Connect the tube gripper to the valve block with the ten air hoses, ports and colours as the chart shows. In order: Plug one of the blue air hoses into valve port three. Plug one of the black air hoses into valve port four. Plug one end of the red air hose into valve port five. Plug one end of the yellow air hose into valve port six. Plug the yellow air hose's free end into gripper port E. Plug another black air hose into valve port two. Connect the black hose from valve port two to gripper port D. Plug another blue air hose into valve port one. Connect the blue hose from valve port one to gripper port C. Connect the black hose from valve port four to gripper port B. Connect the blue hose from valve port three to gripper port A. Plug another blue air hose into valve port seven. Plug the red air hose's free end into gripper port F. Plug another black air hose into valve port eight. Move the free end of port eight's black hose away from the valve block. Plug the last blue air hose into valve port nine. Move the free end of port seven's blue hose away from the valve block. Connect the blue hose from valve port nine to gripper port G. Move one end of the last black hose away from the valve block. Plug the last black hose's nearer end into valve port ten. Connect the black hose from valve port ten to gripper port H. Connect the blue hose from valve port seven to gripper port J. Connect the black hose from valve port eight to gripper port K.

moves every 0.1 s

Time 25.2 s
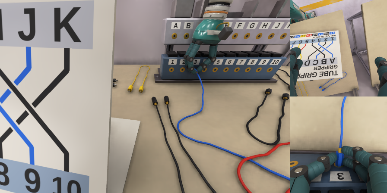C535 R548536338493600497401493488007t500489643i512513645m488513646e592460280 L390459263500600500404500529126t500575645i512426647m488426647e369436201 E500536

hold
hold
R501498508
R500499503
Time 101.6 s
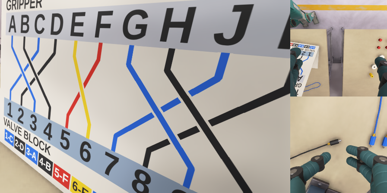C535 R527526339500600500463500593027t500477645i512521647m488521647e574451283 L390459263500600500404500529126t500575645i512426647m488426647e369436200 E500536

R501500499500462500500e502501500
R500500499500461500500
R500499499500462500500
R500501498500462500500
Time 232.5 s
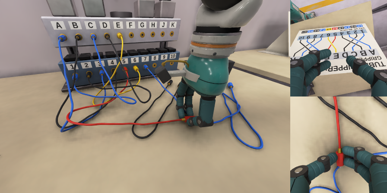C535 R527548289503600501489499599008t500490643i512514645m488515644e589451302 L383461222500600500400500494026t500522646i512479647m488479647e385437155 E480535

hold
hold
Ri500488496
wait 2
R500500500500500500500
hold
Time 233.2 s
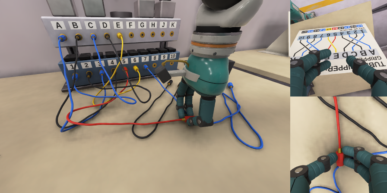C535 R527547289503600502489499599007t500491642i512514645m488515645e589451302 L383461222500600500400500494026t500522646i512479647m488479647e385437155 E480535

hold
Rt500508497i500492497m500492498
R500500500500500500500t500504499i500495499m500496499
Rt500500501i500498500m500499500
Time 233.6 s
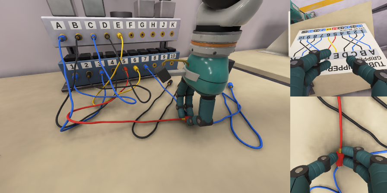C535 R527547289503600502489499599007t500490643i512513645m488514645e589451302 L383461222500600500400500494026t500522646i512479647m488479647e385437155 E480535

hold
Rt500502499i500497499m500498500
Rt500503499
Rt500499500i500499500m500499500
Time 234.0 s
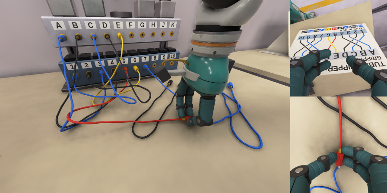C535 R527547289503600502489499599008t500489644i512514646m488514645e589451302 L383461222500600500400500494026t500522646i512479647m488479647e385437155 E480535

Rt500495502i500502501m500502501
Rt500492502i500504501m500504501
Rt500493501i500504501
Ri500504501
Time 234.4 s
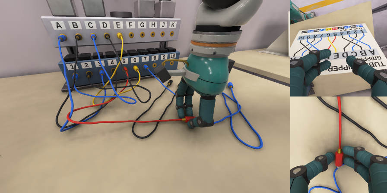C535 R527547289503600502489499599016t500483645i512516646m488517646e589451302 L383461222500600500400500494026t500522646i512479647m488479647e385437155 E480535

Rt500496501i500504501
hold
R501500500i500505500m500501500
R502497499499500500500t500498500
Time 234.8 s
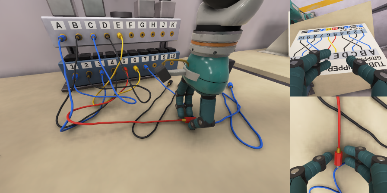C535 R527547289503600502489499599021t500480646i512518647m488518646e589451302 L383461222500600500400500494026t500522646i512479647m488479647e385437155 E480535

R504493498498500501500t500496500i500505500m500503500
R505485498498500502500t500498500i500501500
R506479498498500502500
R505481499
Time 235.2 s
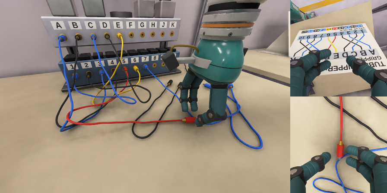C535 R530541288501600499488501599027t500477646i512522647m488521646e595448299 L383461222500600500400500494026t500522646i512479647m488479647e385437155 E480535

R503487500500500501500m500501500
R502494500
R501498500
hold
